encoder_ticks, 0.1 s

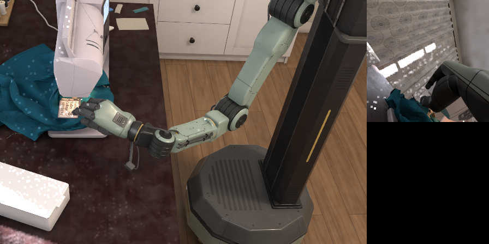R joints -39 24 84 -93 -63 56, 735 226 132, 72 -56 -41, 52 4 85, 12, tips 19 34 149, 20 78 150, 8 53 90, -13 48 79. Torso joints 451. Camera 656 1301 1166, -16 -71 -69, -99 11 12
1608,2318,3007,992,1336,2687,12,19,34,149,20,78,150,8,53,90,-13,48,79,451

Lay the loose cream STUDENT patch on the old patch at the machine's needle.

1562,2344,3077,1091,1252,2554,23,19,26,149,20,85,150,8,53,90,-13,48,79,451
